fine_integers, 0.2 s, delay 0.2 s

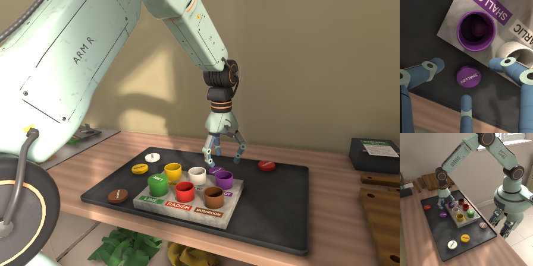R 523 -84 929, 0 1 -100, -6 100 1, 70, tips 0 -43 146, 37 22 147, -37 21 146. Base. Camera -128 -295 1267, 86 37 -35, 38 -92 -5
52287,-8353,92871,-978,31399,118,6976,0,-4282,14649,3733,2165,14670,-3700,2127,14606,0,0,0

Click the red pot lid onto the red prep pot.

59360,-15146,91143,-5063,30955,-1,7027,0,-4314,14601,3739,2171,14664,-3811,2175,14604,8,-1,0
